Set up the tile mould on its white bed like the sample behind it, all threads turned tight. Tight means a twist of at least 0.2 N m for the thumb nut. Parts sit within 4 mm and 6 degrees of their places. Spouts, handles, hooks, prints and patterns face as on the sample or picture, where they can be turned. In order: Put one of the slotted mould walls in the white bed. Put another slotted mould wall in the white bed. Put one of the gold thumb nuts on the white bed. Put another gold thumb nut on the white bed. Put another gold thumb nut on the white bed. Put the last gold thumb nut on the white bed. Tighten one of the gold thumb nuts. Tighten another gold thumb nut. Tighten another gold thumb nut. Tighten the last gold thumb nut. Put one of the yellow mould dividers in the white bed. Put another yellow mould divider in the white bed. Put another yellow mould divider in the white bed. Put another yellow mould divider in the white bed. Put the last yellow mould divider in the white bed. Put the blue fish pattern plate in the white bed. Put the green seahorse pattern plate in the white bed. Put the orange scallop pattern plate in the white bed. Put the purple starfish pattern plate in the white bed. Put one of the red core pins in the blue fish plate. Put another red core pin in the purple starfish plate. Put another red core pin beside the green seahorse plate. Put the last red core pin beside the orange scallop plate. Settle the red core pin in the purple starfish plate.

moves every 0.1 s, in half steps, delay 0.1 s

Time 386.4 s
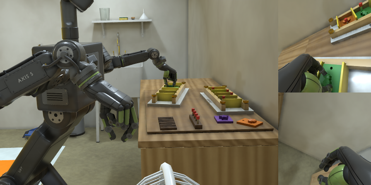C512 R489562435501600500598500481014t515532624i524561626m507562625r490540566l479539560e397546442 L548588727500600499408500460012t515472624i515436625m507455563r490457556l478458551e453551697

hold
hold
L502514498
L502530498502498500500
L500532498
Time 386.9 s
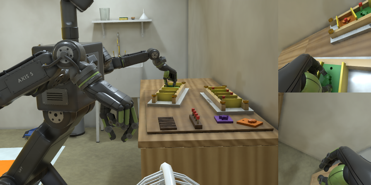C512 R489562435501600500598500481014t515532624i524561626m507562625r490540566l479539560e397546442 L548589727500600499408500461012t515473624i515436625m507455563r490457556l478458551e453552697

L500524498t501492498i501508498
Lt500497499i500503499
L502500500t500501500i500499500
Lt500503500i500497500
hold
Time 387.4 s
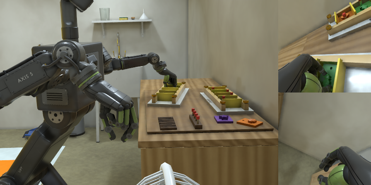C512 R489562435501600500598500481014t515532624i524561626m507562625r490540566l479539560e397546442 L548594727500600500408500460014t515474624i515434625m507455563r490457556l478458551e453552697

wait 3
Li500499500
hold
Li500499500
hold
hold
L502482500
L502464498t500505500i500493500m500501502r500501502l500501501
L505450493i500494500m500501506r500501504l500501504
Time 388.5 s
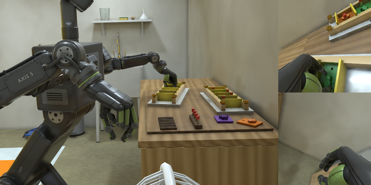C512 R489562435501600500598500481014t515532624i524561626m507562625r490540566l479539560e397546442 L548592727500600500409500460017t515476624i515432625m507455563r490457556l478458551e453552697

L509446484t500504500r500502507l501502506e511494502
L524458454500504500500m499500506l500501504e517494502
L540476423500506500500m499500506r500500503e521486503
L547490407500508500500r500500502l500500502e530482504
L548496403500508500500m500500503r500500502e535482502
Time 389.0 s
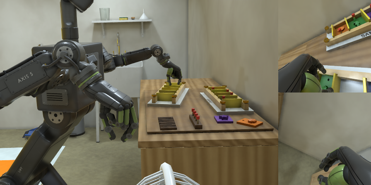C512 R489562435501600500598500481014t515532624i524561626m507562625r490540566l479539560e397546442 L554582715501600500407501462024t515480624i515426625m506457572r490459563l478460556e456550698

L548498403500508500500r500500502
L548498403500510500500r500500502l501500502
L546500406500510500500
L546500406498510500500
L548498405498510500500l500501501
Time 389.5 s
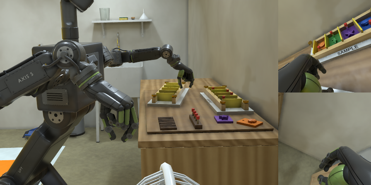C512 R489562435500600500598500481014t515532624i524561626m507562625r490540566l479539560e397546442 L567582689500600501404501471024t515481624i515426625m506457574r490459565l479460559e467542698

L548498405500510500500
L548498403500512500500
L546496406500512500500
L547496407500510500500
L546498406500510500500
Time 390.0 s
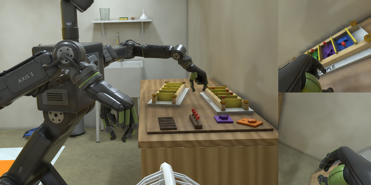C512 R489562435500600500598500481014t515532624i524561626m507562625r490540566l479539560e397546442 L581582663500600501402500481024t515481624i515426625m506457574r490459566l478461560e485531694

L546498404500512500500
L546498406500512500500
L546498406500510498500
L546498406500510498500
L546498406500510500500e565478434
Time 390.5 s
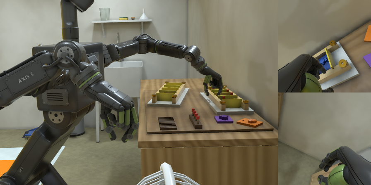C512 R489562435500600500598500481014t515532624i524561626m507562625r490540566l479539560e397546442 L594582636500600501400500491024t515481624i515426625m506457574r490459566l478461560e505523681

L546496406500510500500e562480429
L545496408500510498500e559488425
L545498408500510498500e554496422
L545496408500510500500e551500417
L544496406500510500500e546504412
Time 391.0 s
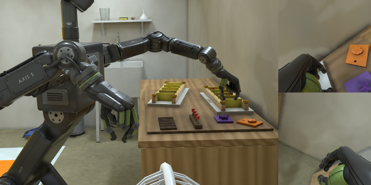C512 R489562435500600500598500481014t515532624i524561626m507562625r490540566l479539560e397546442 L607583610500600501400500501024t515481624i515426625m506457574r490459566l478461560e522519661

L547498407500508498500e541508407
L545502410500508498500
L539510417500508498500
L532524431500506498500
L520528461500504498500
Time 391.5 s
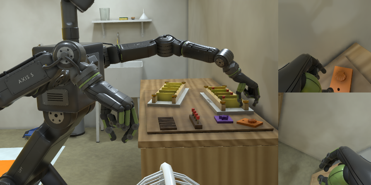C512 R489562435500600500598500481014t515532624i524561626m507562625r490540566l479539560e397546442 L618585585500600501400499509024t515481624i515426625m506457574r490459566l478461560e533522636

L509526486
L502514500
L498504502
hold
hold
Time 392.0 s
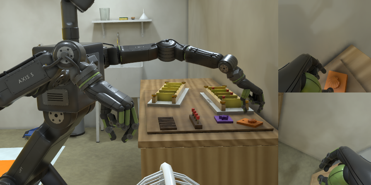C512 R489562435500600500598500481014t515532624i524561626m507562625r490540566l479539560e397546442 L621589581500600501400500510024t515481624i515426625m506457574r490459566l478461560e535527628

hold
hold
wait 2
L497498505
L497498507
hold
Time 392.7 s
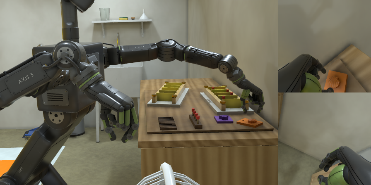C512 R489562435500600501598500481014t515532624i524561626m507562625r490540566l479539560e397546442 L620590581500600501400500510024t515481624i515426625m506457574r490459566l478461560e534527629

L497498503500502500500
hold
L498496502500500500500
L498502502
L498516502
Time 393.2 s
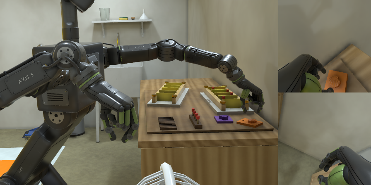C512 R489562435500600501598500481014t515532624i524561626m507562625r490540566l479539560e397546442 L620590582500600501401500510024t515481624i515426625m506457574r490459566l478461560e534527629

L498528502
L498530502
L498526502
L498522502
L498516500t500496500i500504500
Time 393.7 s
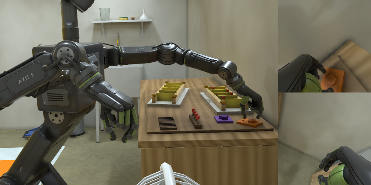C512 R489562435500600501598500481014t515532624i524561626m507562625r490540566l479539560e397546442 L620597582500600501401500510024t515481624i515426625m506457574r490459566l478461560e535532628

L498510500
L498506502t500496500i500504500e503500493
Lt500497500i500504500
Lt500497500i500504500
Lt500497500i500504500
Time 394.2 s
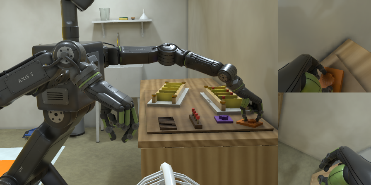C512 R489562435500600501598500481014t515532624i524561626m507562625r490540566l479539560e397545442 L620599581500600501401500510018t515476624i516430625m506457574r490459566l478461560e535532628

Lt500499500i500502500
Lt500494499i500506499m500500498r500500499l501499498
Lt501490498i501510497m500500497r500500497
Li501510497m500500497l501499497
L498494502t501488497i501511497m500500497r500500497
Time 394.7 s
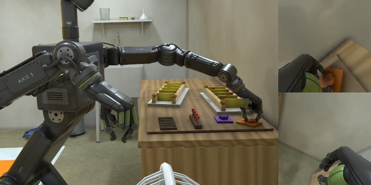C512 R489562435500600501598500481014t515532624i524561626m507562625r490540566l479539560e397546442 L620599582500600501401500510015t515475624i515433625m506457572r490459564l479460558e535532628

L498480502m500500497r500500497l501500498
L497468503m500500497l500500498
L497464503m500500497r500500497l500500498
L498470500
L498482500m500500497r500499497l500499498
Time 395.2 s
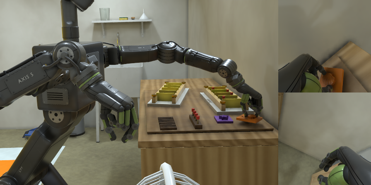C512 R489562435500600501598500481014t515532624i524561626m507562625r490540566l479539560e397546442 L620593582500600501401500510014t515474624i515433625m506456567r490460560l479460555e535529629

L498494502
Lt500490498m500500497r500499498l500499498
hold
L497492503m500499498r500499498l500499498
L497478505500498500500
